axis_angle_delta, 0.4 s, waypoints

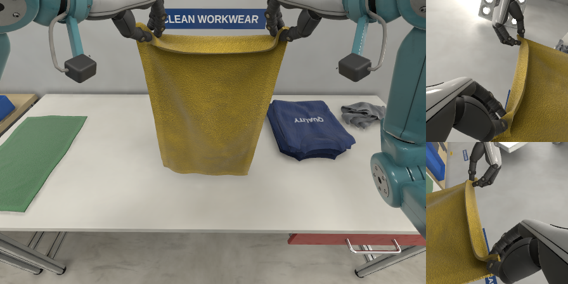R 514 -121 1323, 67 0 -74, 53 70 47, 1, tips 16 41 122, 21 57 124, 5 57 124. L 513 111 1323, 67 0 -74, -52 71 -48, 2, tips 15 -40 123, 22 -56 125, 4 -57 125. Base. Head 0 46. Camera 124 0 1446, 70 0 -72, 0 -100 0

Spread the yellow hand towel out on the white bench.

right position: 0.0 0.0 0.0; gripper: 0.0; thumb: 0.1 0.8 -0.3; index: 0.0 -0.7 -0.3; middle: -0.1 -0.1 0.0
left position: 0.0 0.0 0.0; gripper: 0.0; thumb: 0.2 -1.1 -0.4; index: -0.1 1.0 -0.4; middle: 0.0 0.3 -0.1
base: 0.0 0.0 0.0
